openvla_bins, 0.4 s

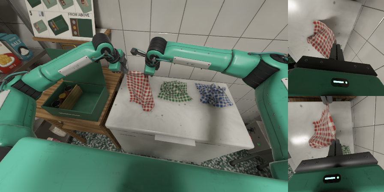R 14 -136 624, -18 23 96, 14 -96 25, 2. L -108 -149 632, 30 29 91, 15 -96 25, 2. Base. Head 9 52. Camera 654, 0 -62 -79

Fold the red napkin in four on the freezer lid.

128 128 128 128 128 128 8 128 128 128 128 128 128 8 128 128 128 128 128
